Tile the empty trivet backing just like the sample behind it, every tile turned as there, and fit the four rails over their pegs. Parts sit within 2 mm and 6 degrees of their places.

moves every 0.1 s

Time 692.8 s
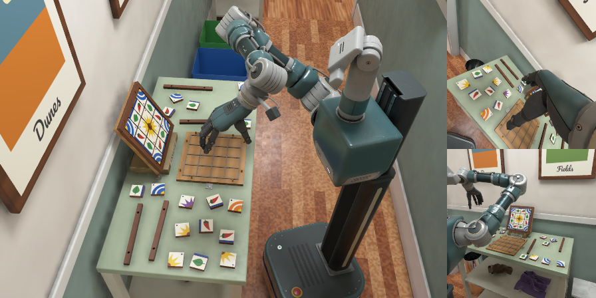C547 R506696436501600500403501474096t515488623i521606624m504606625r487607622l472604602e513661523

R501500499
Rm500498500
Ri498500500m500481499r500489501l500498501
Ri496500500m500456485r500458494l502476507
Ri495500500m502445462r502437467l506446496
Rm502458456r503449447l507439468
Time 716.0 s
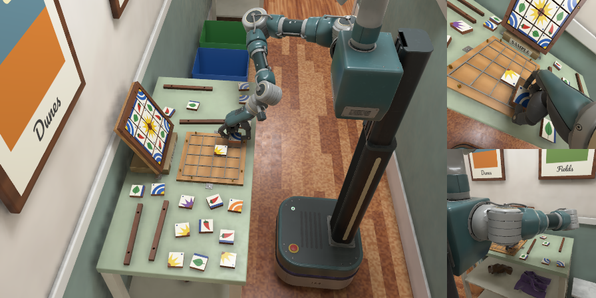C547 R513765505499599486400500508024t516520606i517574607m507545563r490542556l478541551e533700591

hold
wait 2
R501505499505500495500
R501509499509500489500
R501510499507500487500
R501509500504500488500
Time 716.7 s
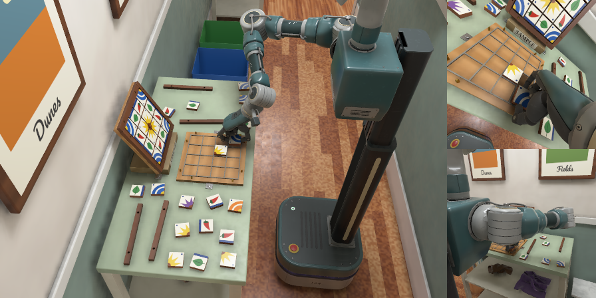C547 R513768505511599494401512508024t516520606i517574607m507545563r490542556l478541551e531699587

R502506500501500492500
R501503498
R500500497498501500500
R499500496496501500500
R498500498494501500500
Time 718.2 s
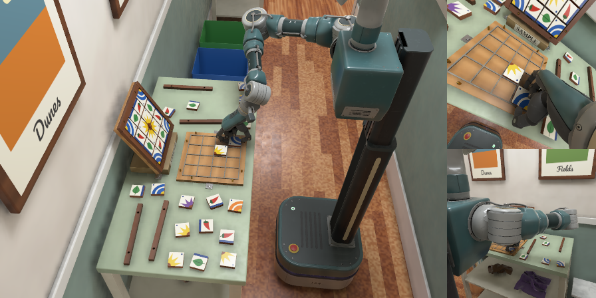C547 R513769505518597487402519508032t515515608i516579608m507544567r490540560l478540554e533699590

Rm500500506
R501499499m500500505r500500502l500500502
R501493499m500500504r500500502
R502487501r500500502
R503482511500500502500r500500502l501500502
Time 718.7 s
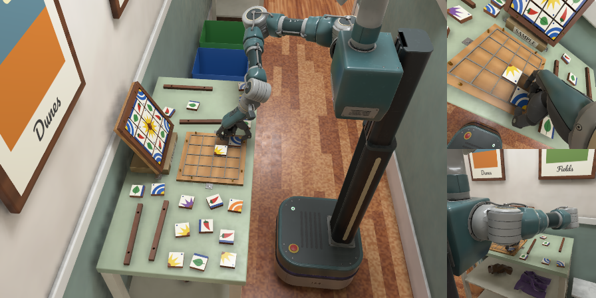C547 R513765505518597487402519508032t515515608i516579608m507544574r490540564l478540557e533698591

R505481523500500503500m500500501r500500502
R508484536500500504500r500500502
R510490545500500504500l500500501e533489544
R510495550500500504500e541487548
R509498551500500504500l500499501
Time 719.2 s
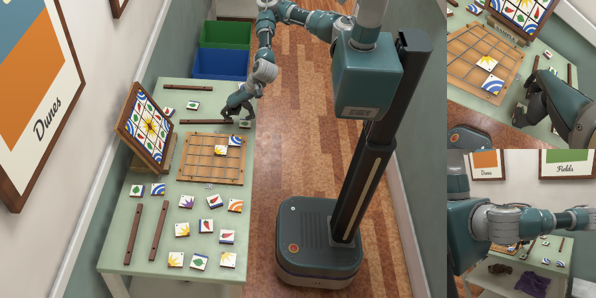C547 R517759527511598486401512508032t515515608i516579608m507544574r490540566l479540559e546692610

R509501550500500504500
R510502550501500503500
R510504550501500503500
R510506549500500504500
R509508547500500504500
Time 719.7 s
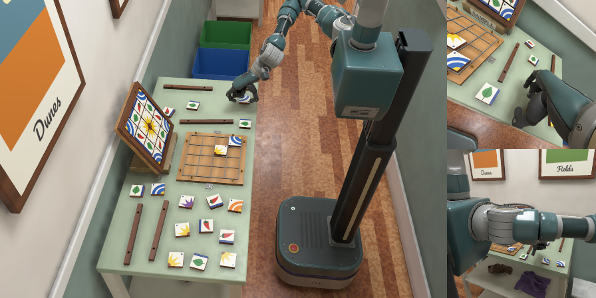C547 R520761551505599486401506508032t515515608i516579608m507544574r490540566l479539560e576690629

R508509542501500504500
R506510532501500504500
R505510521500500503500
R503508511500500502500
R501505504
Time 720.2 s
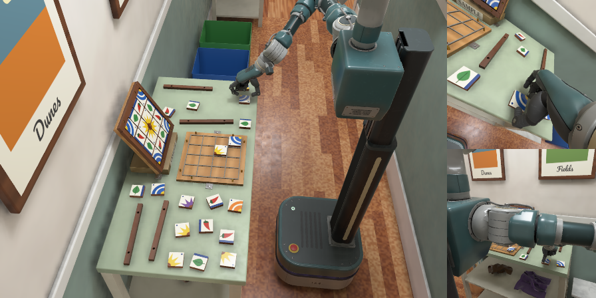C547 R523766567499599486400500508032t515515608i516579608m507544574r490540566l479539560e594689634

hold
hold
R501500499
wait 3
R501507499
R501514499
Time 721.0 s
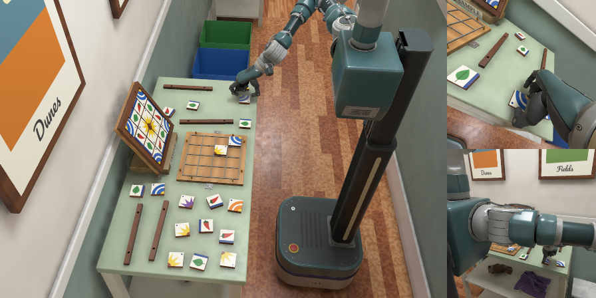C547 R523768567499599487400500508032t515515608i516579608m507544574r490540566l479539560e594690634

R501516499e494502499
R501513499t501503499i501497500
R501508499500501501500t501508499i501492500
Ri500497500
R501501499t500503499i500498498m500500499r500500499l500500499
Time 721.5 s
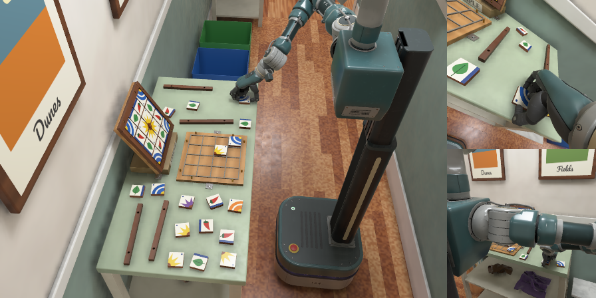C547 R523774567499599486400500509026t516519607i516575608m507544574r490540566l479539560e592691633

Rt500505498i501495497m500500497r500500497l501501498
Rt501508498i502490496l501501497
Rm500500497r500500497
Rt501510498i501490498m500500497r500500497l500500498
Rm500500497r500500497l500500498
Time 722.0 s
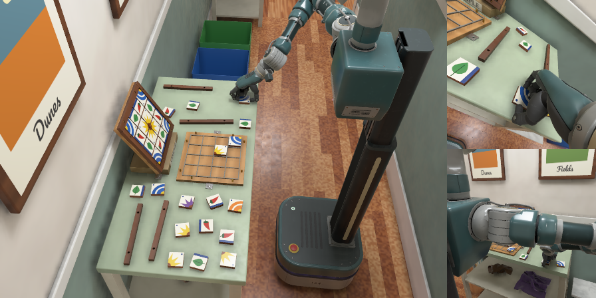C547 R523774567499599486400500509024t516520606i517574607m507544571r490540563l479540557e591691633

Rm500500497r500500497l500500498
R501495499m500500497r500500497l501501498
R501489498
R498482495m500500497r500501497l500501498
R493477489500499500500
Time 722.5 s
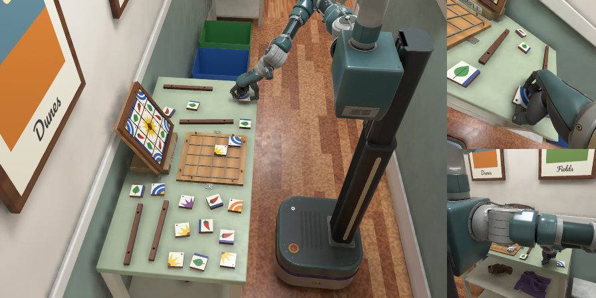C547 R523770566499599486400500509024t516520607i516574607m507544566r490540558l479541553e592690634

R483476476m500500497l500501498
R473480465e453498489
R467486457m500501498r499501499l500501499
R466490456
R467493455
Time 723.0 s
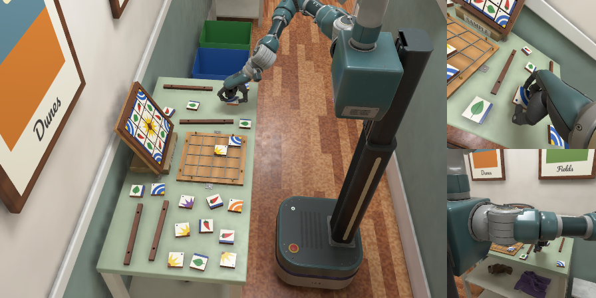C547 R509761549499599486400500508025t516520607i516574607m507545562r490542556l478542551e569690626

R467495455
R467498455e451502466
R466500455e455501464
R466501456e459504460
R467502456e464506460
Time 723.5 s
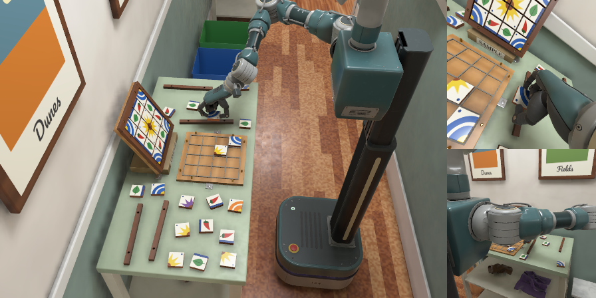C547 R491760526499599487400500508025t516520607i516574607m507545562r490542556l478542551e544692607

R469504458e469506460
R471505461e475506464
R478507470500499500500
R485508479
R492506489
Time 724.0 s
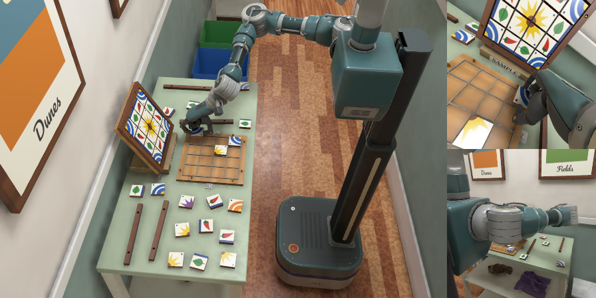C547 R478763510500599487400501507025t516520607i516574607m507545562r490542556l478542551e532695589

R497504495
hold
hold
hold
hold
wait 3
